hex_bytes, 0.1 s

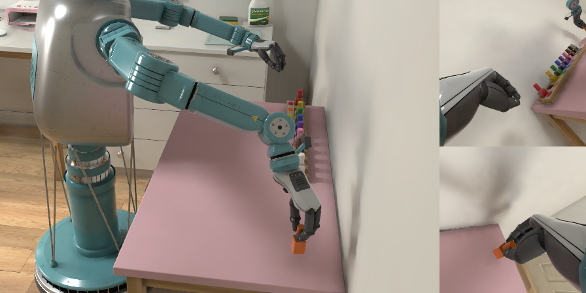R 192 704 858, 1 100 -1, 44 -1 -90, 10, tips 14 33 124, 21 59 125, 4 56 125. L 234 696 1762, 51 71 -49, -51 71 49, 0, tips 14 -43 124, 21 -53 125, 4 -49 125. Base. Camera 1560, 1 51 86, 100 -3 0

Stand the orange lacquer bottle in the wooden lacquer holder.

83574A7EA8028067DAFFF7FA80D8008008008007FD7EA802800800800800800800FFF800800800800800800800800800800800800
